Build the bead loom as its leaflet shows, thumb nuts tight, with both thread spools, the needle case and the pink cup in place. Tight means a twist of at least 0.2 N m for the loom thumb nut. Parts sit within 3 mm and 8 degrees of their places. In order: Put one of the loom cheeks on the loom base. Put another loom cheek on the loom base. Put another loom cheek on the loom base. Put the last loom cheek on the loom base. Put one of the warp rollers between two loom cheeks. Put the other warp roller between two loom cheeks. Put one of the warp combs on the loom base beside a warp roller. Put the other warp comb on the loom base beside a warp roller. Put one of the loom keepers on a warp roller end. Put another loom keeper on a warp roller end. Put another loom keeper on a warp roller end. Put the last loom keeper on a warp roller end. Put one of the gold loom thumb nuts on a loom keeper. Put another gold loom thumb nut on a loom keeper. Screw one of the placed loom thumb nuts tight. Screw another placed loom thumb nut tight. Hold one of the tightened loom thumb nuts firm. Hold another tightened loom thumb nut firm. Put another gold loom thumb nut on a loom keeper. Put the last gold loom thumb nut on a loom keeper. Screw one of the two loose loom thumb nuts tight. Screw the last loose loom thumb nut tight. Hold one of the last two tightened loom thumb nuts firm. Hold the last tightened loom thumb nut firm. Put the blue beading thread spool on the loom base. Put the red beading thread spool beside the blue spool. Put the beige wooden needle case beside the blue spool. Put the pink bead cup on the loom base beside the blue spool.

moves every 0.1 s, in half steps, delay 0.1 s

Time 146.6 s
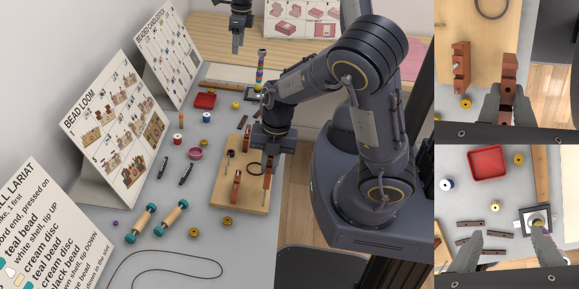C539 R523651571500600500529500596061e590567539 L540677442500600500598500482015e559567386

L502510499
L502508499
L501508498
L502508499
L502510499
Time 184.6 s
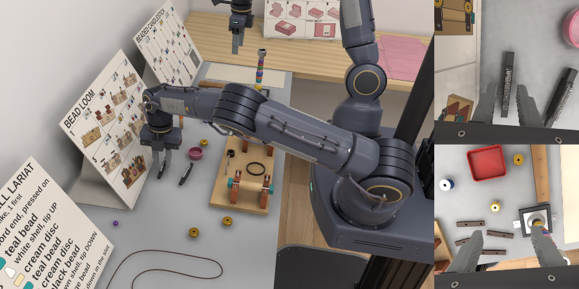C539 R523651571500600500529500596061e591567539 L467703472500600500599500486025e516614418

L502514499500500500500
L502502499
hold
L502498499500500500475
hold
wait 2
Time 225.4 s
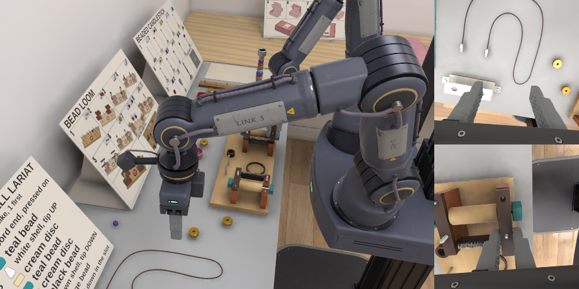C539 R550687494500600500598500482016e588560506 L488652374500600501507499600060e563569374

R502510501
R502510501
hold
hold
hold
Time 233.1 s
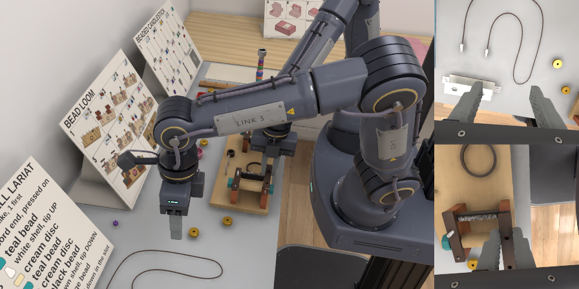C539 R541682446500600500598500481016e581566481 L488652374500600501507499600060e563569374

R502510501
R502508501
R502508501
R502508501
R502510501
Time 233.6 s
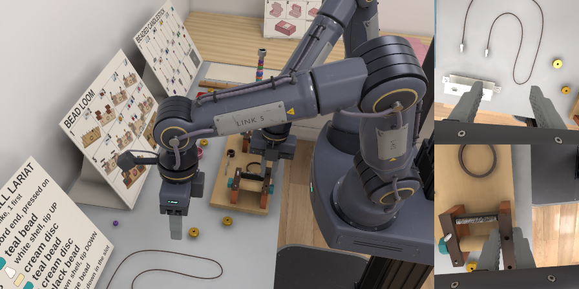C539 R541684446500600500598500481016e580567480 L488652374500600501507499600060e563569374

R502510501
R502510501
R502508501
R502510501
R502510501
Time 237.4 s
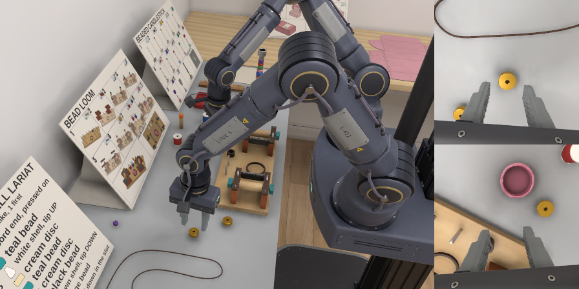C539 R505691494500600500451500587042e556582526 L493697412500600501405500532042e540577395

R458520559499418502500
R475528539500448500500
R489524518502472501500 L502498499
R496514505
hold
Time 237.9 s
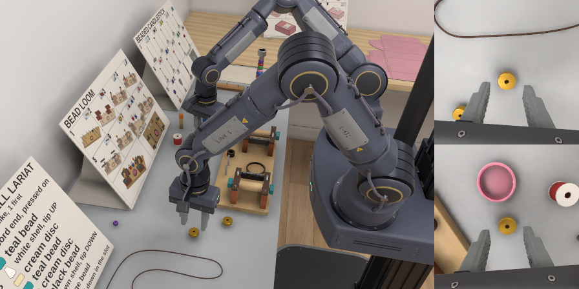C539 R497697505500600500414500551042e552591536 L493697412500600501405500532042e540577395

hold
hold
hold
R502498499
R503496497
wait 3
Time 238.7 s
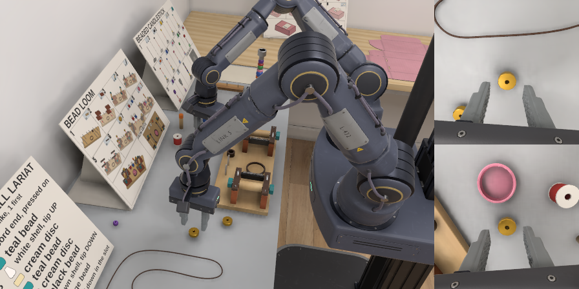C539 R497697505500600500414500551042e552591535 L493697412500600501405500532042e540577395

R502518501 L502518501
R499534502 L502534501
R499538502 L500538500
R502528501 L500528500
R504516501 L502516501
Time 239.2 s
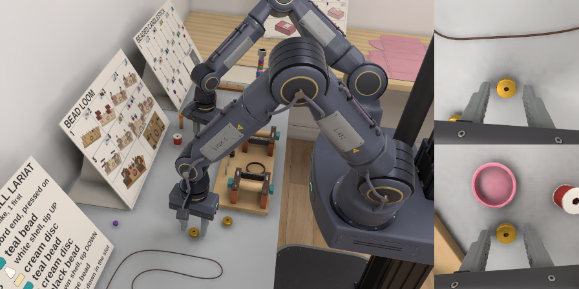C539 R497703505500600500414500551042e550594535 L493703412500600501405500532042e537580396

R502504501 L502506501
hold
hold
R502498499500500500460 L502498499500500500460
hold
hold
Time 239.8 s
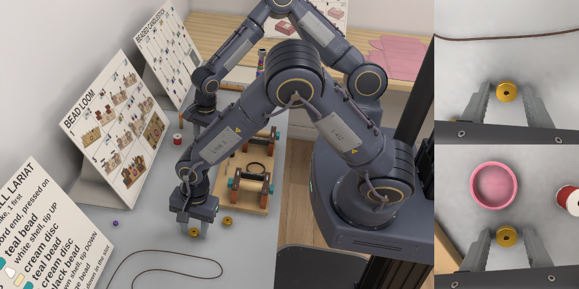C539 R497705505500600500414500551042e549595535 L493705412500600501405500532042e535582397

hold
hold
hold
hold
hold
R502474501 L507474506500494500500
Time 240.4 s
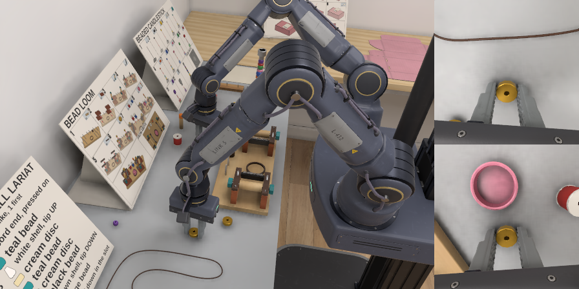C539 R497705505500600500414500551026e549595535 L493705412500600501405500532026e535582397

R502444501500498500500e522478510 L514452516500482500500
R513408497499486502500 L532438540499454502500
R528398495500468500500 L551442562500426500500
R550414491500438500500 L563442580500406500500e558454558
R568450486501412498500 L566448583501398498500e560460559
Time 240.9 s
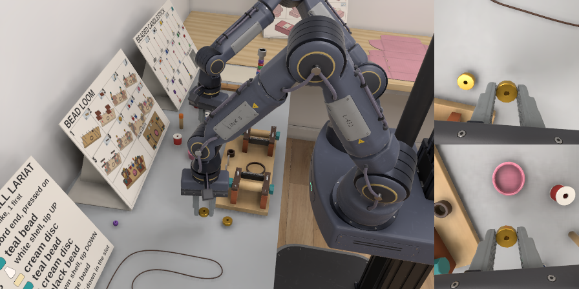C539 R501686504499600500407499536026e557587537 L501693421500600501400500493026e544573402

R577476484501400498500 L569448588501394498500e568464561
R577488484500400500500 L567448585501396498500
R570492487500410500500 L559456573500412500500e570476561
R560494488500422500500 L546466557500430500500e565484570
R554494486501428498500 L539476546499442498500e572496593
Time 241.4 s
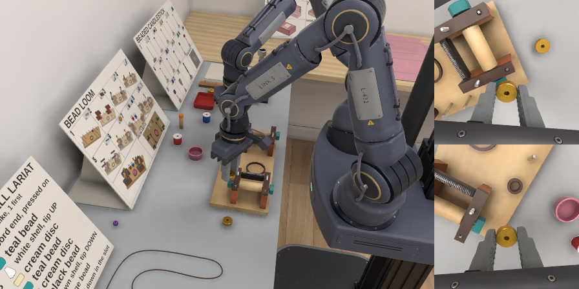C539 R519681501499600500411500455026e569581543 L516681442500600501440500420026e562564418

R562494486501418498500 L529492537501456498500e560508596
R575492484500404500500 L520508526500470500500e540516580
R580492483500398500500 L511512511499484502500e515512542
R578492482500398500500 Le504506514
R576490482501402498500 L501500498
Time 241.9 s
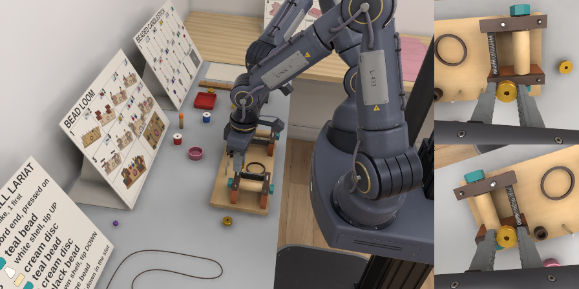C539 R536680497499600500471500404026e577578547 L522680450500600500467500406026e575565437

R571492485501408498500
R551502487499430498500
R534510491498456499500
R518510495500478500500
hold
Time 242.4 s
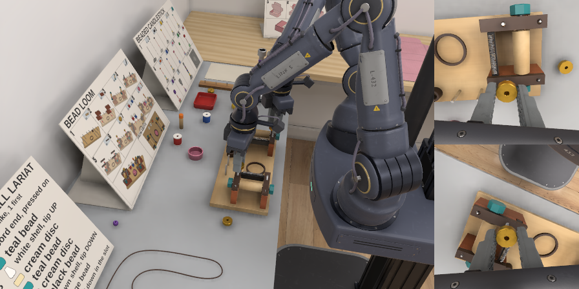C539 R550680495500600500533500406026e582577550 L521680449500600500466500406026e575565437

hold
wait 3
L501498496
hold
hold
L503500497
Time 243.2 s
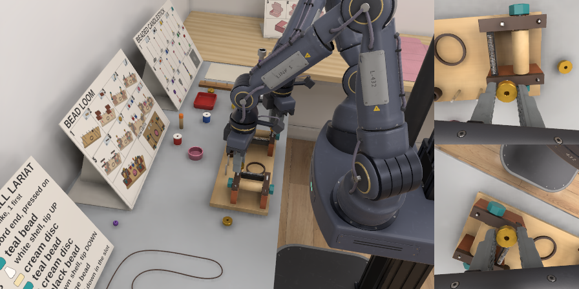C539 R550681495500600500534500406026e582577550 L521680449500600500466500406026e575565437

hold
hold
R501502498 L500502500e500504508
R500506500 L500504500e500506515
L500506500e499508518
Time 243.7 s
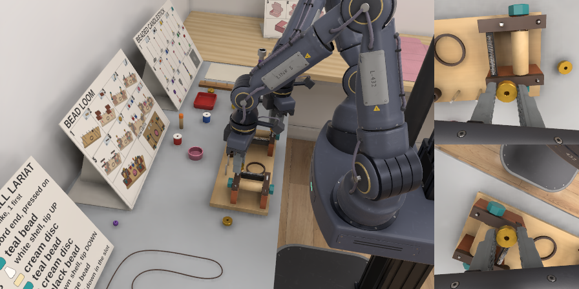C539 R550681494500600500534500406026e582577550 L521681449500600500466500406026e575565437

R502502499 L502508499e499508518
R502504499 L502510499e500508516
R502508499 L502508499e500508516
R501510498 L502508499e500508516
R501510498 L503510497e500510516
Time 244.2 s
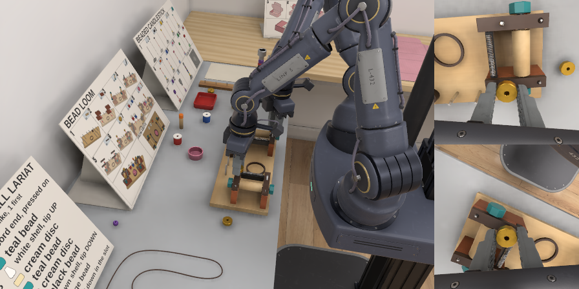C539 R550683495500600500534500406026e580578550 L521683449500600500466500406026e575567441

R502510499 L503510497e500510516
R502510499 L503508497e500510516
Le499506510
R502498499 L502498499
hold
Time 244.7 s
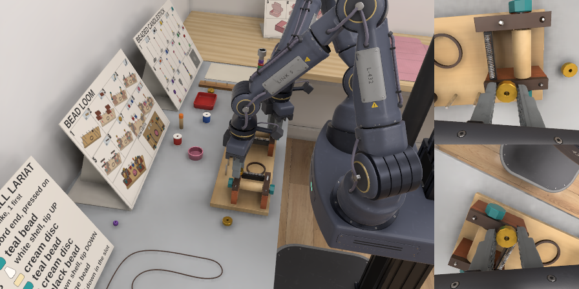C539 R550685495500600500534500406026e578579550 L521685449500600500466500406026e575569445

hold
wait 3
R502498499500508500500 L502498499500508500500
R502500499500550500500 L502500499500550500500e493498494
R502500499500594500500 L502500499500594500500
R502500499500620500500 L502500499500620500500
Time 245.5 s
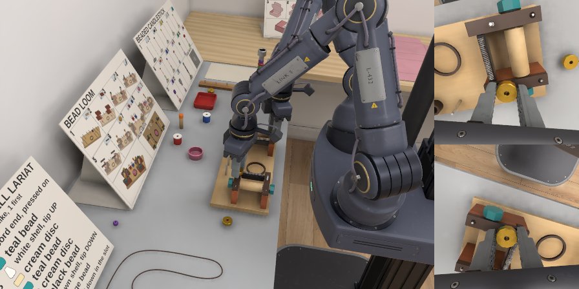C539 R550685495500600500521500402026e578578549 L521685449500600500454500411026e575569444

R502500499500626500500 L502500499500626500500
R502500499500626500500 L503500497500626500500
R502500499500624500500 L503500497500624500500
R502500499500624500500 L503500497500622500500
R501500498500624500500 L501500496500622500500
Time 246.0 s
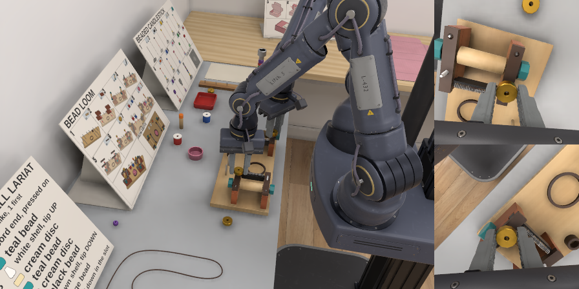C539 R550685495500600500423500437026e581572542 L521685449500600500400500501026e568565432

R501500498500624500500 L501500496500624500500
R501500498500624500500 L501500496500624500500
R501500498500624500500 L501500496500624500500
R501500498500624500500 L501500498500624500500
R501500498500626500500e503492482 L501500498500626500500
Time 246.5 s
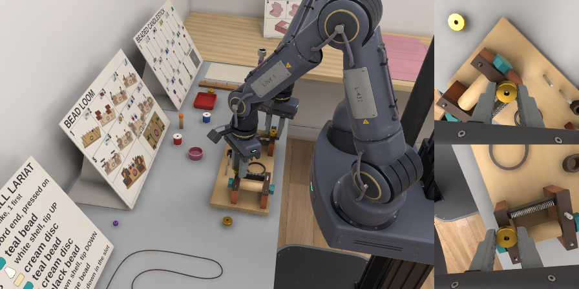C539 R550685495500600500414500551026e583568535 L522685449500600500466500594026e561565420

R501500498500622500500 L501500498500622500500
R501500498499624502500 L501500498499624502500
R499500498499624502500 L501500498501622502500
R499500498500628500500 L501500498500626500500
R499500498500626500500 L501500498500626500500
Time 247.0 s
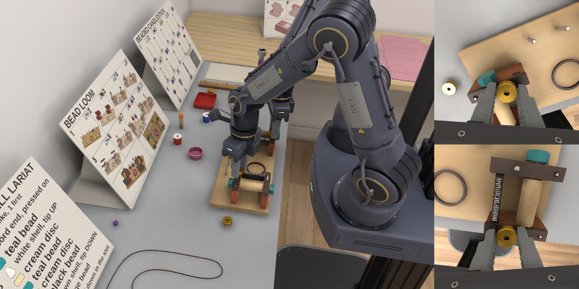C539 R550685495500600500507500600026e584565529 L522685449500600501568500573026e555567410

R501500498499624502500 L501500498500626500500
R500500500499626502500 L500500500500626500500
R500500500500624500500 L500500500499622502500
R500500500500624500500 L500500500501624502500
R500500500500624500500 L500500500502624501500
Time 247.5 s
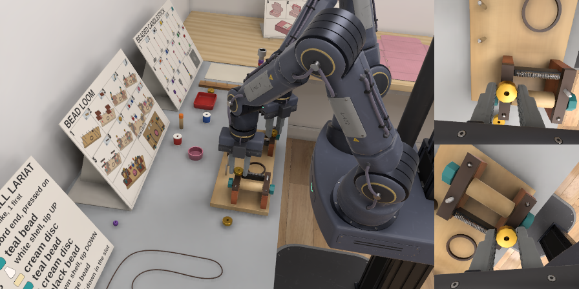C539 R550685495501600500593500537026e586563523 L521685449500600500595500470026e549570402

R500500500502624501500 L500500500500622500500
R500500500502624501500e503494474 L502500501499624502500
R502500501500624500500e504492464 L502500501499626502500
R502500499500624500500e510490436 L502500499500624500500
R502500499502624501500e513490404 L502500499500624500500
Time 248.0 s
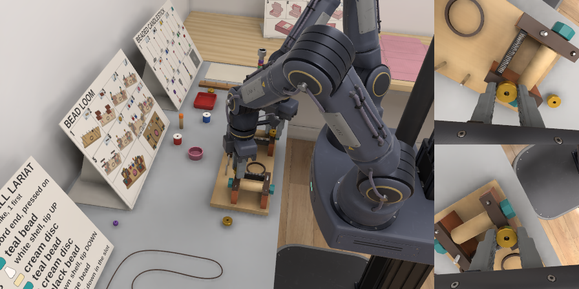C539 R550685495500600500582499443026e588561515 L521685449500600500527500404026e544574395

R502502499502624501500e514496383 L502500499500622500500
R504502499502614501500 L502500499500614500500
R502500499502578501500 L502500499500578500500
L502500499500532500500
hold
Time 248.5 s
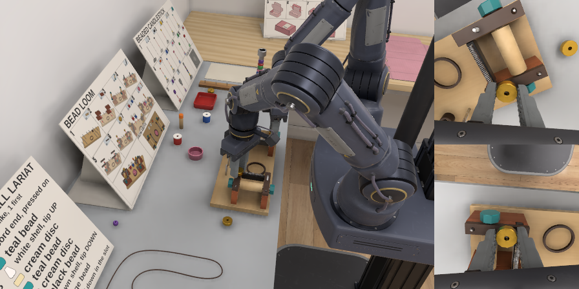C539 R550685495500600500498500400026e592560489 L521685449500600500435500424026e539579389

R502500501500500500500
R502500501500500500510 L502500499500498500510
R502500501500500500508 L502500499500500500508
hold
hold
R502500499 L502500499500498500500
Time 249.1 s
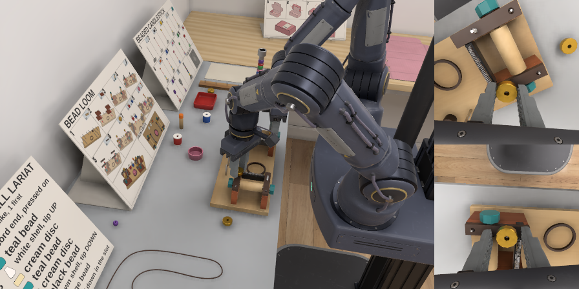C539 R550685495500600500495500400036e592561488 L521685449500600500433500426026e539580389

hold
R502500499500494500500e500502492 L502498501500494500500
R502500501500456500500e499502487 L502498501500456500500
R502500501500410500500e496500505 L502500501500408500500
R502498501500382500500 L502500501500382500500
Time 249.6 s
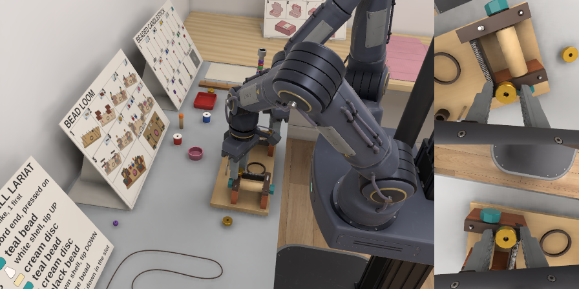C539 R550686494500600500507500400034e592561487 L521686449500600500442500418034e540579390

R502498501500376500500 L502498501500376500500
R499498502500376500500 L502498501500376500500
R500500500500380500500 L502498501500378500500
R502500501500376500500 L502500501500374500500
R502498501500378500500 L502498501500376500500
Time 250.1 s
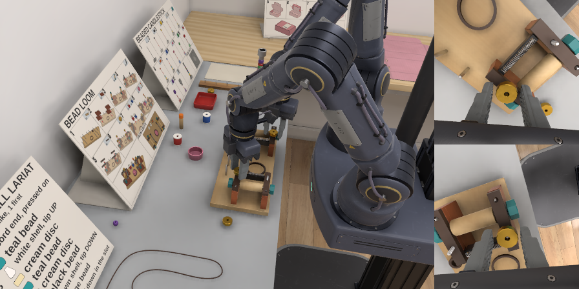C539 R550686494500600500595500470034e590560498 L521686449500600500555500417034e545574396

R502498501498378499500 L502498499500376500500
R502498499498378499500 L502498499501376498500
R502500501500376500500 L502500501501376498500
R502500501500376500500 L502498501500376500500
R502500501500378500500 L502498501500378500500
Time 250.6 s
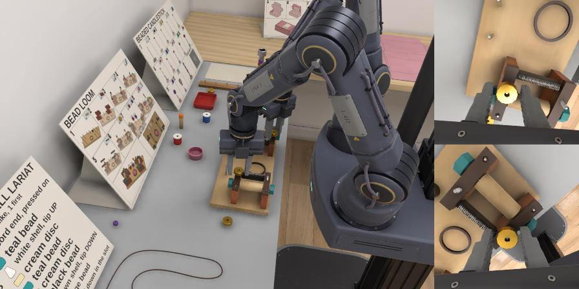C539 R550686495500600500570500572034e588560510 L521686449500600501599500512034e550570403

R502498499500378500500 L502498501500376500500
R502498499500376500500 L502500499501374498500
R502500501500378500500 L502500499501376498500
R500500500500378500500 L501500498500376500500
R502500499500376500500 L500498500500374500500
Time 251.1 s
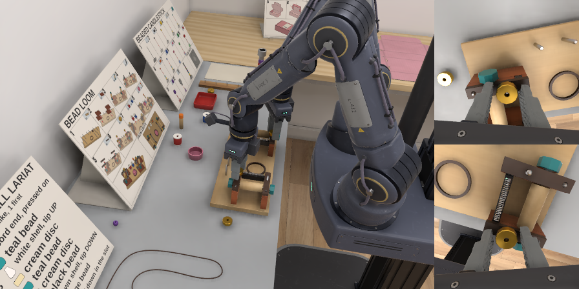C539 R550686495500600500469500595034e586562519 L522686449500600501534499594034e555567411

R502498499500376500500 L502498501500374500500
R502498499500376500500 L502498501500376500500
R500498500500374500500 L502500499501376498500
R502500501500376500500 L502500499501376498500
R502500499500378500500 L502500499500376500500
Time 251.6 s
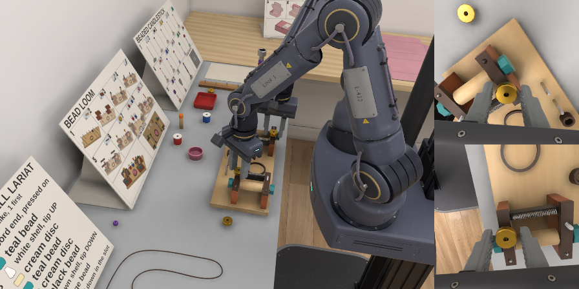C539 R550686495500600500401500514034e585564526 L521686449500600501430500572034e561565421

R502500499500376500500 L502498499500374500500
R502498501500374500500 L502498499500374500500
R500498500500374500500 L501498498500374500500
R502500499500378500500 L500500500500378500500e524510546
R502500499499378502500 L502500501500376500500
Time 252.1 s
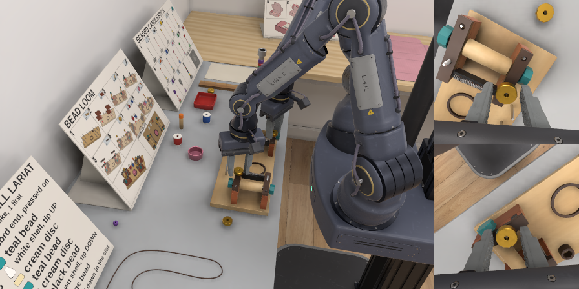C539 R550686495500600500435501424034e583567532 L521686449500600500402500479034e568566433

R502500499500378500500 L502500499500378500500
R502498499500376500500 L502498499500382500500e537528575
R501498498500378500500 L501498498500422500500e530526563
R502498501500384500500 L500498500500468500500
R501500498500418500500
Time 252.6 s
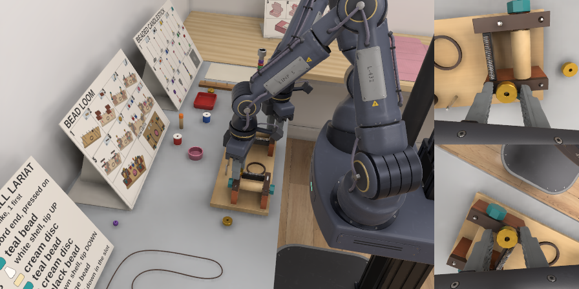C539 R550686495500600500537500407034e581570538 L521685449500600500464500407034e576571448

R501500498500468500500
hold
hold
R502498499500500500466 L502500499500502500466
hold
L502498499500500500500
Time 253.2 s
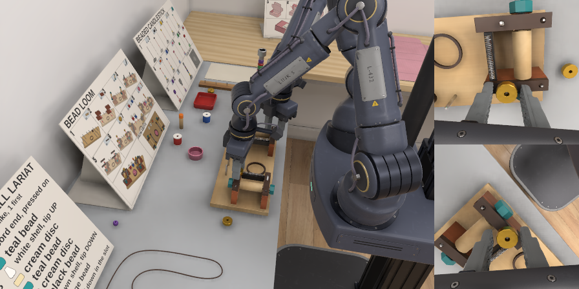C539 R550686495500600500568500427034e581572541 L521686449500600500466500406034e576571449

hold
hold
hold
R500500500500506500500 L501500498500506500500
R500500500500546500500 L501500498500544500500
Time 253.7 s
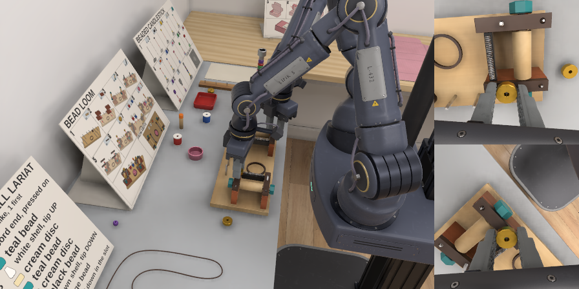C539 R550686495500600500568500427026e581572541 L521685449500600500467500406026e577571449

R501498498500592500500 L501500498500590500500
R501498498500618500500 L501500498500616500500
R500498500500624500500 L501500498502624501500
R500498500500622500500 L501500498502624501500
R500498500502626501500 L501500498502626501500
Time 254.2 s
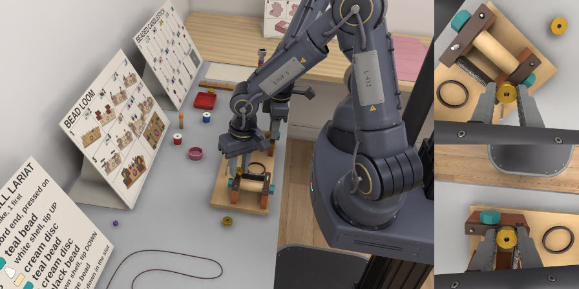C539 R550686495500600500500500400026e582569537 L521686449500600500411500454026e571567440

R500498500502626501500 L501500498500624500500
R500498500502624501500 L501500498499622502500
R500498500500626500500 L501500498499626502500
R500498500500624500500 L501500498500622500500
R500498500500624500500 L501500498500624500500
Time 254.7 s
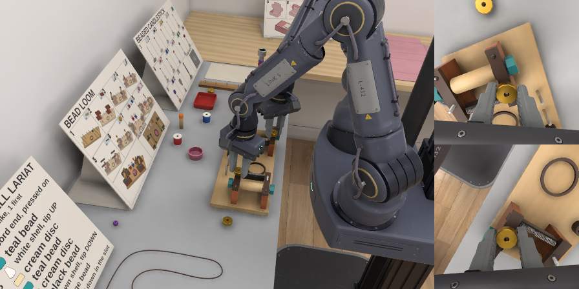C539 R550686494500600499406500466026e584566530 L522686449500600500426500568026e564565427

R500498500502626501500 L501500498500626500500
R500498500502624501500 L501500498500624500500
R500498500500624500500 L501500498500622500500
R500498500500626500500 L500500500500626500500
R500498500500624500500 L500500500500624500500
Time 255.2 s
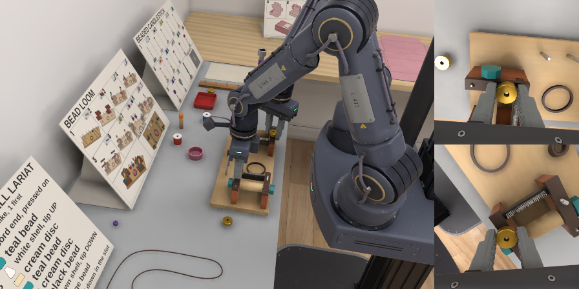C539 R550686495500600500428500570026e585563524 L522686449500600500528500596026e558566416

R501498498500626500500 L500500500500624500500
R501498498500624500500 L500500500502622501500
R501498498500626500500 L500500500502626501500
R501498498500624500500 L500500500501624502500
R500498500500624500500 L502500499499624502500
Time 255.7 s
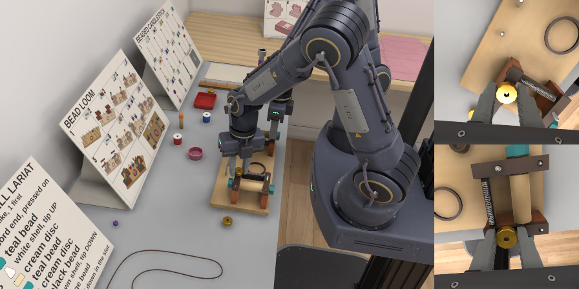C539 R550686495500600500531500595026e587561517 L521686449500600500598499517026e552568406

R500498500500626500500 L502500499499626502500
R500498500502622501500 L502500499500622500500
R500498500502626501500 L502500499500624500500
R501498498502624501500 L502500499500622500500
R501498498499624502500 L502500501500624500500
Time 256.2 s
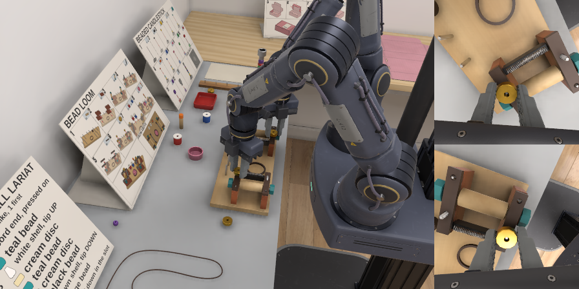C539 R550686495501600500597499524026e588560507 L521686449500600500567500426026e546572399

R501498498499622502500 L502500501500622500500
R501498498500622500500 L502500501502622501500
R501498498500624500500 L502500501502626501500
R501498498502618501500 L502500501502620501500
R500498500502582501500 L502500501500580500500
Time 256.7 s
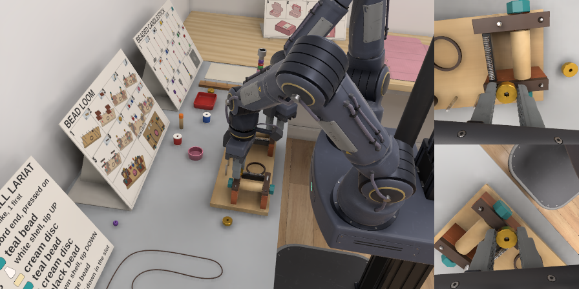C539 R550686494500600500565499424026e590560495 L521686449500600500464500407026e541577392

L502500501500534500500
R500498500499506502500
hold
hold
R500498500500498500510 L502500501502500501510
R500498500500498500508 L502500501502500501508
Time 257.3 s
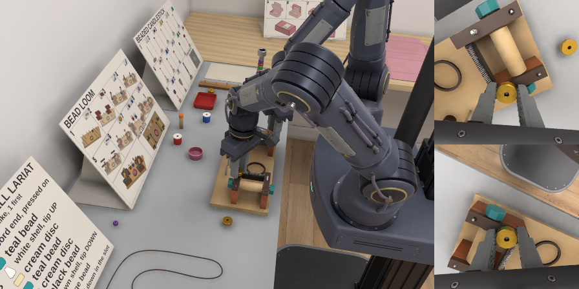C539 R550686494500600500534500406026e591560490 L521686449500600500433500426026e539579390

hold
hold
R504500499500494500500 L502498499500494500500
R504500499500454500500e496496528 L502498499500454500500
R504500499500408500500 L502498501500408500500
